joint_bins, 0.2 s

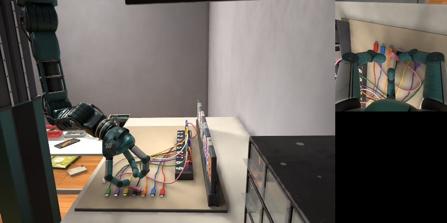R joints 39 7 100 -144 48 -38, 509 -245 51, 45 -9 -89, -87 17 -46, 34, tips 0 -22 136, 23 13 137, -24 14 137. Torso joints 731. Base. Camera 759 -858 436, -23 93 -27, 97 24 -3

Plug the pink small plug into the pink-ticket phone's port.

127 129 121 130 123 124 50 128 129 128 128 128 128 129 127 128 128 128 128 128
